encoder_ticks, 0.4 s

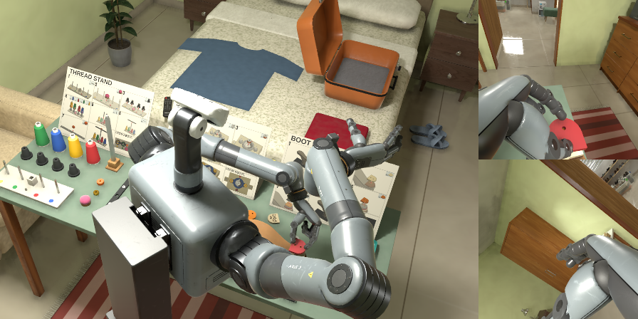R joints 7 125 31 139 -135 58 10, 506 -152 711, 80 60 4, 60 -80 -2, 96, tips 17 -13 122, 29 106 123, 6 107 125, -18 107 121. L joints 43 38 -60 104 87 -54 14, 429 -70 221, -58 -26 -77, -54 83 12, 16, tips 16 -24 124, 25 -67 125, 6 -45 65, -13 -42 59. Torso joints 830. Base. Camera -402 -667 1498, 49 54 -69, 78 -63 6
2123,3472,2404,3633,514,2704,2161,96,17,-13,122,29,106,123,6,107,125,-18,107,121,2536,2483,1362,3227,3040,1439,2207,16,16,-24,124,25,-67,125,6,-45,65,-13,-42,59,830,0,0,2048

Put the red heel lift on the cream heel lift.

2125,3469,2403,3634,514,2705,2159,96,17,-13,122,29,106,124,6,107,125,-18,107,121,2521,2465,1349,3194,3033,1453,2178,1,17,-30,122,25,-62,124,6,-45,65,-13,-42,59,830,0,0,2048
